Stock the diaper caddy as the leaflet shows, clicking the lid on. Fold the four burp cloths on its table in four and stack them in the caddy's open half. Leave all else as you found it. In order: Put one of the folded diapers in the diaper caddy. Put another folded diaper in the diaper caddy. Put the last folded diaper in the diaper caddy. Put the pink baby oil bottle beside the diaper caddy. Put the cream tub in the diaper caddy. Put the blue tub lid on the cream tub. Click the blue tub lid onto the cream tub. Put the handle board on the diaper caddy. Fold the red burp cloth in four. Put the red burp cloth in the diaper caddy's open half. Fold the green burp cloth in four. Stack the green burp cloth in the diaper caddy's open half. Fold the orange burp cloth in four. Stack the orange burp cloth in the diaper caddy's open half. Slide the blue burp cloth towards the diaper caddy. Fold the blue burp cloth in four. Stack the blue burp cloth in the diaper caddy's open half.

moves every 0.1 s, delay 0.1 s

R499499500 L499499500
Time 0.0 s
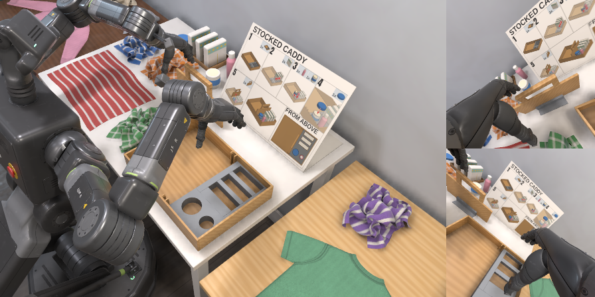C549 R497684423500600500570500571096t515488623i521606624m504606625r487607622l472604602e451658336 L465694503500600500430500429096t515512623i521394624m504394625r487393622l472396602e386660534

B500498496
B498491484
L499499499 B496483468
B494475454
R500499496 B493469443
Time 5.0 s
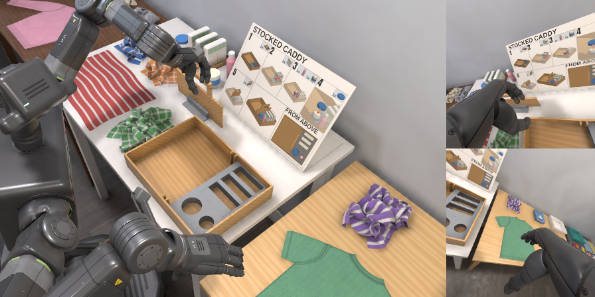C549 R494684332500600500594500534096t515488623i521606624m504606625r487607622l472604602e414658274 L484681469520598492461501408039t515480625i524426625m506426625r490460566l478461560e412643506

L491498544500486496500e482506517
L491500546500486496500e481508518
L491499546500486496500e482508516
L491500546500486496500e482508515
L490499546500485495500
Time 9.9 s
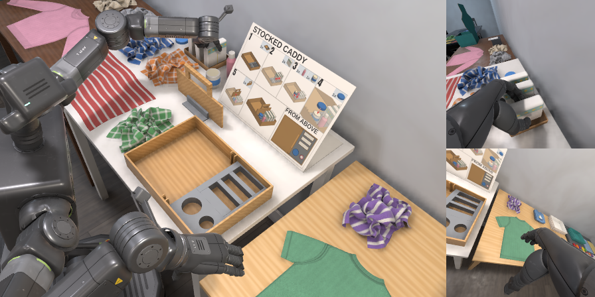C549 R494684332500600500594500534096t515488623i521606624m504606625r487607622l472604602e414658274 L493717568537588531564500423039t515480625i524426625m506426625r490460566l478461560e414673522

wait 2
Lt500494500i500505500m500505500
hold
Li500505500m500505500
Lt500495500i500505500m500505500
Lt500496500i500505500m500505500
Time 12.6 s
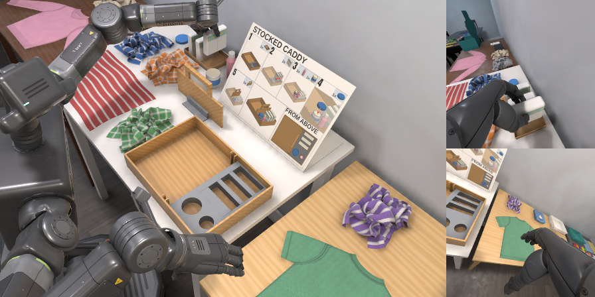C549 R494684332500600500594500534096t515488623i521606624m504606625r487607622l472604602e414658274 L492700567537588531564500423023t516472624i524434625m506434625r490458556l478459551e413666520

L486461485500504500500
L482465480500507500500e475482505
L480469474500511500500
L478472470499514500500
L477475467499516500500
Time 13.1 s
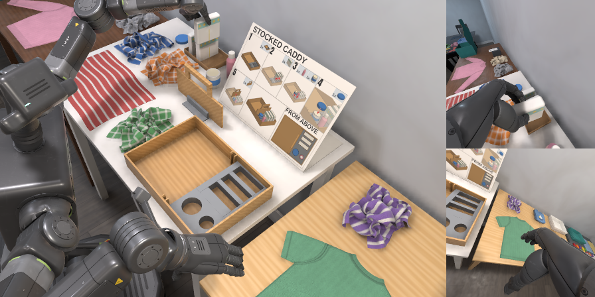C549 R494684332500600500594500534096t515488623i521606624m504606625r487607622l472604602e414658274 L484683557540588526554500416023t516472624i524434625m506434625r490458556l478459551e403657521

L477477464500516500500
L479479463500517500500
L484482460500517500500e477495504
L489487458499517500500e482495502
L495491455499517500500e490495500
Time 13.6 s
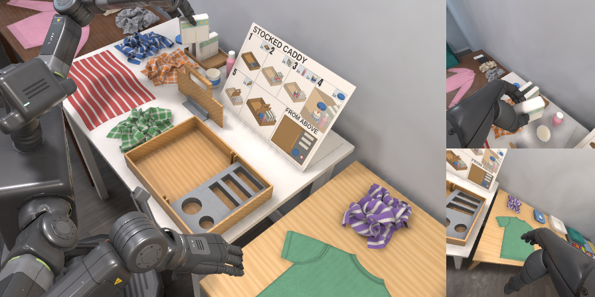C549 R494684332500600500594500534096t515488623i521606624m504606625r487607622l472604602e414658274 L475672537547587513527500404023t516472624i524434625m506434625r490458556l478459551e388655526

L499496453500517501500e497497499
L503498452500517501500e501495497
L504499451499517500500e503494496
L505499450499517500500
L504499450500517500500
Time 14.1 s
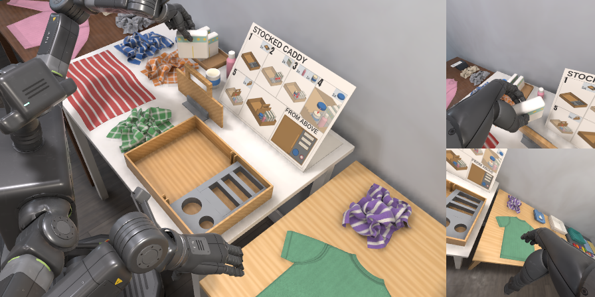C549 R494684332500600500594500534096t515488623i521606624m504606625r487607622l472604602e414658274 L476671512548588499498500400023t516472624i524434625m506434625r490458556l478459551e386652525

L504499451500517500500
L505499452499516500500e509492493
L506501451499516500500e512491491
L508501452500516500500e514491490
L512504453500515500500e519493489
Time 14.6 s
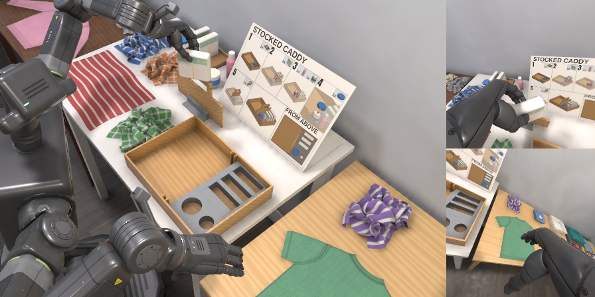C549 R494684332500600500594500534096t515488623i521606624m504606625r487607622l472604602e414658274 L478671486546588485469500405023t516472624i524434625m506434625r490458556l478459551e391649521

L518507455499514500500e523494487
L523511457499513500500e528496485
L527513458500512500500e531497482
L529514459500511499500e533499480
L530515459500510499500e533501479
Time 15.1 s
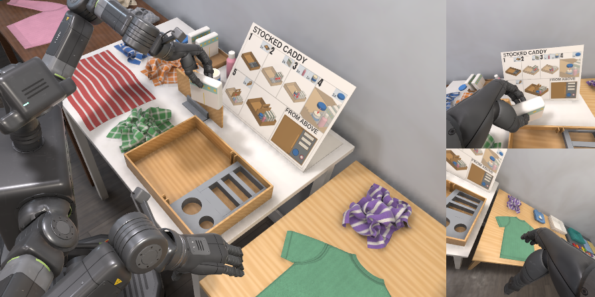C549 R494684332500600500594500534096t515488623i521606624m504606625r487607622l472604602e414658274 L489676463541588475448500415023t516472624i524434625m506434625r490458556l478459551e404646514

L530514460499510499500e533503478
L530515460499511500500e533504475
L530515460500511500500
L529515460500510499500
L528515461499510499500m500507497r500499499
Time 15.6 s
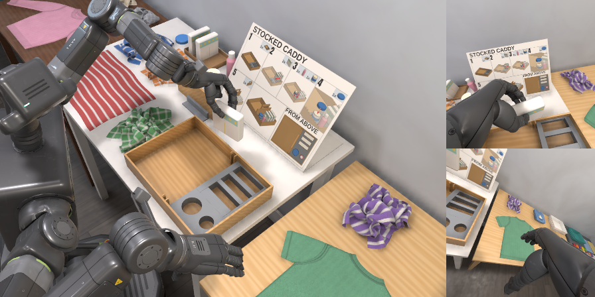C549 R494684332500600500594500534096t515488623i521606624m504606625r487607622l472604602e414658274 L505684441535588468433500426023t516472624i524434625m506434625r490458556l478459551e421647502

L527516463499509499500e526509474
L523518469500507500500
L518520475500505499500
L512523483500503499500
L509525488
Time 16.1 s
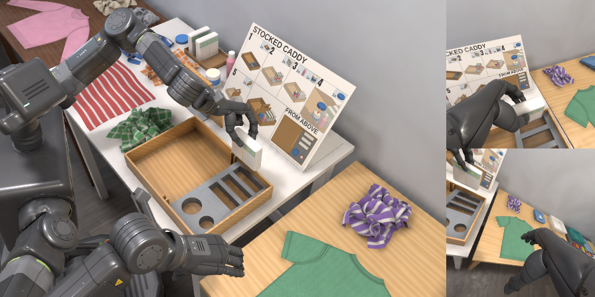C549 R494684332500600500594500534096t515488623i521606624m504606625r487607622l472604602e414658274 L518694424531588464424500435023t516472624i524434625m507434625r490457556l478459551e434652490

L506523493500501500500
L504520495
L502515497
L500509498e503502496
hold
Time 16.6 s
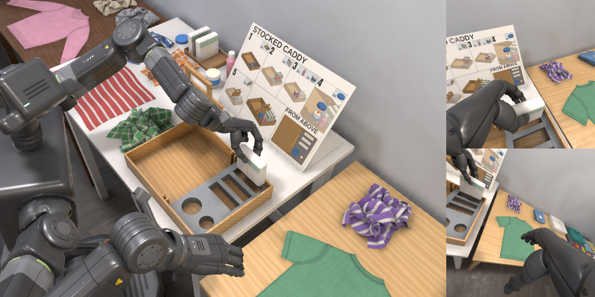C549 R494684332500600500594500534096t515488623i521606624m504606625r487607622l472604602e414658274 L521705421531588463423500436023t516472624i524434625m507434625r490457556l478459551e439659486

hold
L499499501
hold
hold
hold
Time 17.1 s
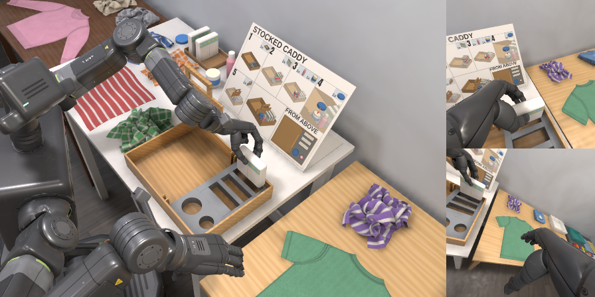C549 R494684332500600500594500534096t515488623i521606624m504606625r487607622l472604602e414657274 L521706421531588463423500436023t516472624i524434625m507434625r490457556l478459551e439658486

hold
L498498501
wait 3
L498500502
L498501502499500500500
L498502502498499501500
L498502502498499502500
L498504502
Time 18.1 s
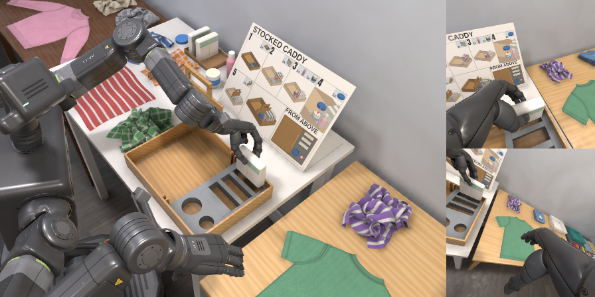C549 R494684332500600500594500534096t515488623i521606624m504606625r487607622l472604602e414657274 L520706421530588462424499435023t516472624i524434625m507434625r490457556l478459551e439659487

L497507502499500502500
L497509502
L498510502499499501500
L499511501
L499512501
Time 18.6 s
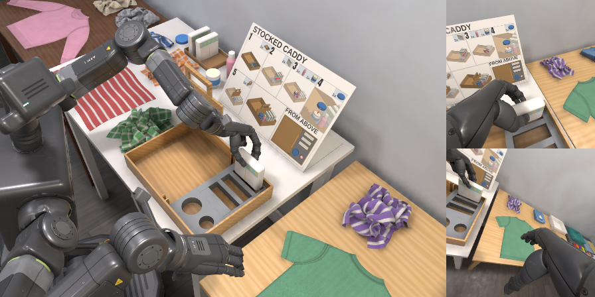C549 R494684332500600500594500534096t515488623i521606624m504606625r487607622l472604602e414657274 L520710422528588461424495435023t516472624i524434625m507434625r490457556l478459551e440661488

L498511500
L498510501
L499506501e501501499
L499503501e500499499
L499500500
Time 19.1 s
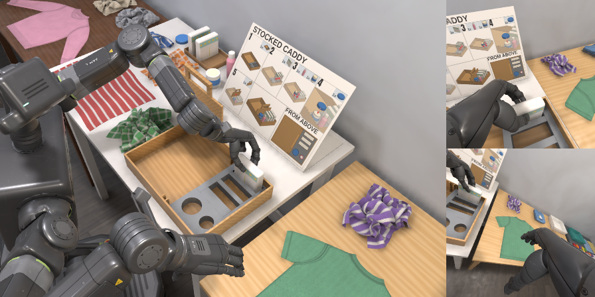C549 R494684332500600500594500534096t515488623i521606624m504606625r487607622l472604602e414658274 L520716422528588461425495434023t516472624i524434625m507434625r490457556l478459551e441664488

hold
hold
Lt501491498i499504499m499505498
Lt500497500i500501500m500502500
Lt500501500i500499500m500499500
Lt500501500i500499500
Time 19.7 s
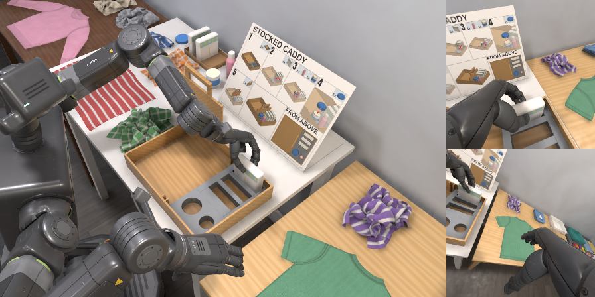C549 R494684332500600500594500534096t515488623i521606624m504606625r487607622l472604602e414658274 L520717422528588461425495434024t516473624i524434625m506434625r490457556l478459551e441664488

Lt500501500i500498500m500498500
Lt500502500i500497500m500498500
Lt500506500i500494500m500494500r500501501l500501501
Lm500494500r500503503l500501504
Li500496500r500502506l500501503
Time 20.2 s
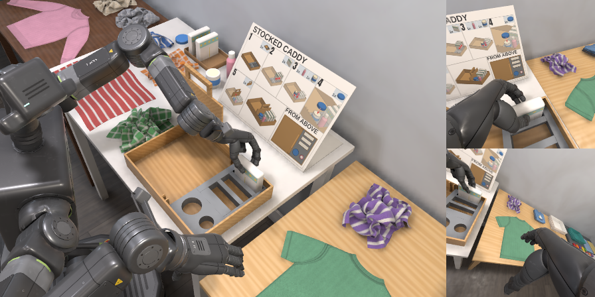C549 R494684332500600500594500534096t515488623i521606624m504606625r487607622l472604602e414658274 L520717422528588461425495434031t516476625i524430625m507430625r490458556l478459551e441664488

Lr500501504l501501506
Lt499501500r500500503
Lr500499504l501501504
Lr500500504l500500502
hold
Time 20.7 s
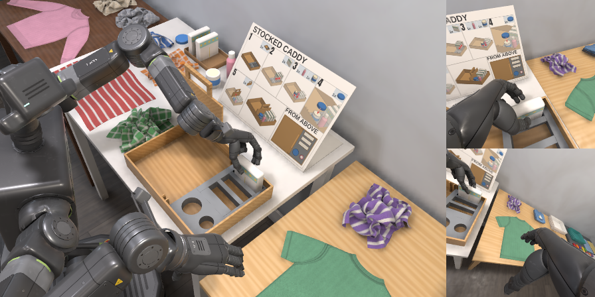C549 R494684332500600500594500534096t515488623i521606624m504606625r487607622l472604602e414658274 L520717422528588461425495434040t515481625i524426625m507426625r490460562l479461558e441664488

Lr500500502
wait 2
L499496501
L499492501
L498485501
L497481502
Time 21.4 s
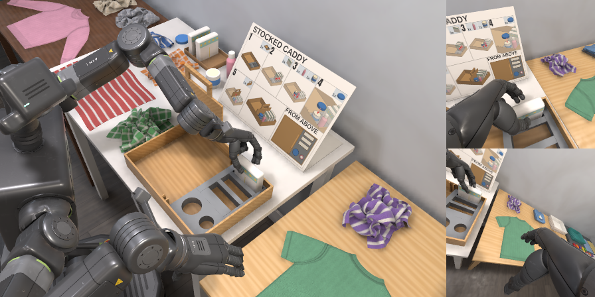C549 R494684332500600500594500534096t515488623i521606624m504606625r487607622l472604602e414658274 L520715422528588461425495434040t515481625i524426625m507426625r490460566l478461559e440663488

L494476506500499500500
L490474512500497500500
L483474520500495500500e485483512
L478476526500493499500e481482516
L473478533501491499500e477483521
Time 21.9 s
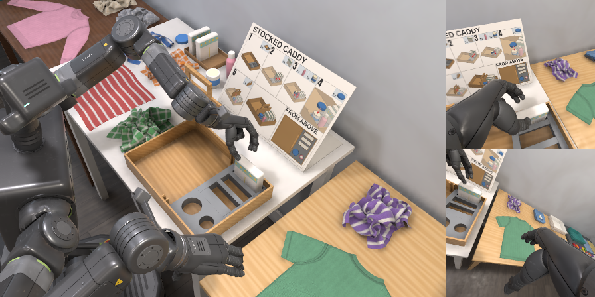C549 R494684332500600500594500534096t515488623i521606624m504606625r487607622l472604602e414658274 L516704426530588462427495432040t515481625i524426625m507426625r490460566l478461559e436658491

L470478537501490499500e475486523
L468478539501489500500e472486524
L468479539501489500500e471488523
L468479538501489500500e470488521
L468481538501489500500e469491521
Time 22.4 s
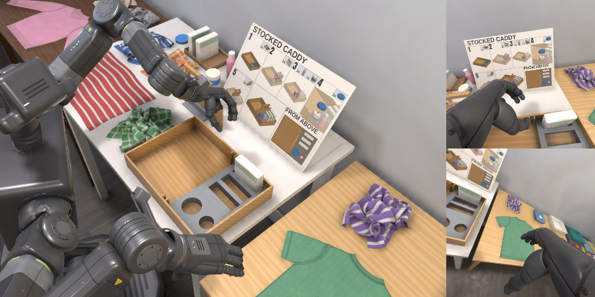C549 R494684332500600500594500534096t515488623i521606624m504606625r487607622l472604602e414658274 L502693445537588469440498420040t515481625i524426625m507426625r490460566l478461559e422650503

L469480539501489500500e469493520
L470481541501489500500e469496519
L474484542501488500500e470498518
L477489545501487500500e472501517
L482493548501486500500e475504516
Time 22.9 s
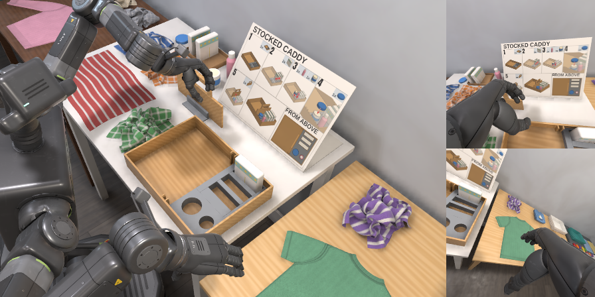C549 R494684332500600500594500534096t515488623i521606624m504606625r487607622l472604602e414658274 L487684465543588479457499410040t515481625i524426625m507426625r490460566l478461559e406647514

L486497550501486500500e477507516
L488500551500485500500e478509515
L488500552500484500500
L489500552500484500500
L489500552500484500500
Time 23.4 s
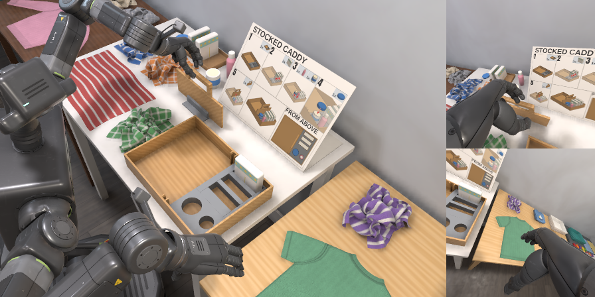C549 R494684332500600500594500534096t515488623i521606624m504606625r487607622l472604602e414658274 L480683490547588491482499402040t515481625i524426625m507426625r490460566l478461559e394651522

L489501552500484500500e484509509
L489501552501484500500e485508508
L490500551501485500500e487508507
L490500551500485500500e488509507
L490501551500485500500e491508505
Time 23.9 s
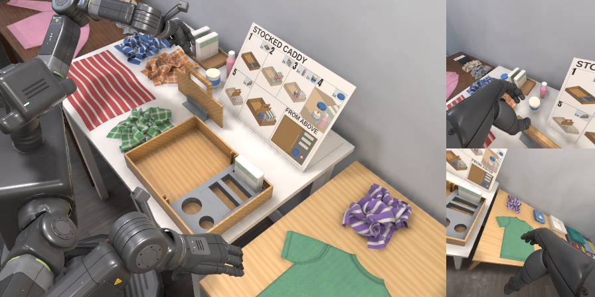C549 R494684332500600500594500534096t515488623i521606624m504606625r487607622l472604602e414658274 L474683517548588504509500400040t515481625i524426625m507426625r490460566l478461559e386656527

L491501550500484500500e494507504
L494505548500485500500e498506503
L498508547500486500500
L503514544500487500500
L508518541499487500500
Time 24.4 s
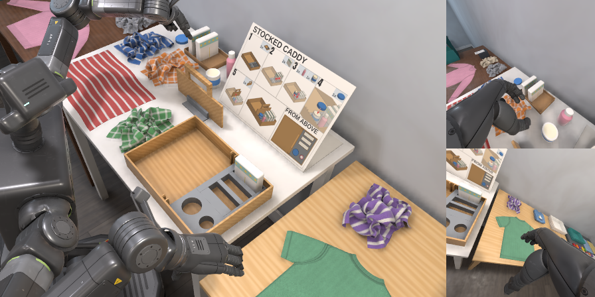C549 R494684332500600500594500534096t515488623i521606624m504606625r487607622l472604602e414658274 L471685543545588516534499406040t515481625i524426625m507426625r490460566l478461559e383660529

L512521538499488499500
L515522536499489499500
L515523536499489499500
L515523535499489499500e525504494
L513521531499490499500
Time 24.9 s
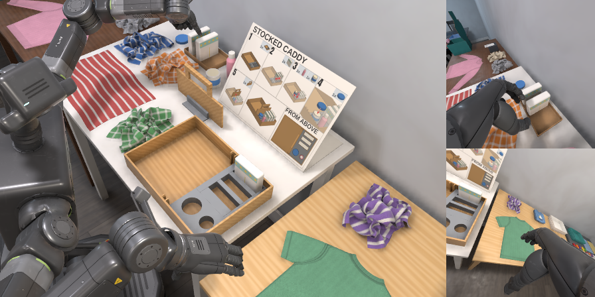C549 R494684332500600500594500534096t515488623i521606624m504606625r487607622l472604602e414658274 L477696563541588523553497416040t515481625i524426625m507426625r490460566l478461559e392664528

L511517526500492499500
L508512519500494499500
L505507513500496499500
L502503506
hold
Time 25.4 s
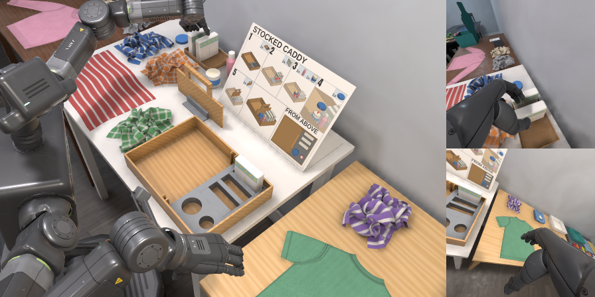C549 R494684332500600500594500534096t515488623i521606624m504606625r487607622l472604602e414658274 L482705576539588527564495423040t515481625i524426625m507426625r490460566l478461559e403667526

hold
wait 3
L500499499
hold
hold
L499499500
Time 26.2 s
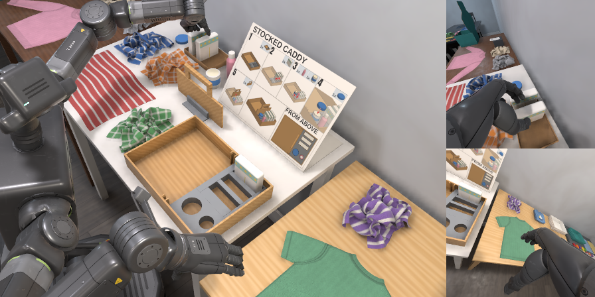C549 R494684332500600500594500534096t515488623i521606624m504606625r487607622l472604602e414658274 L482705576539588527564495424040t515481625i524426625m507426625r490460566l478461559e403667526

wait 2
L499501501
L500504501
L501508502
L502511502
L503515503
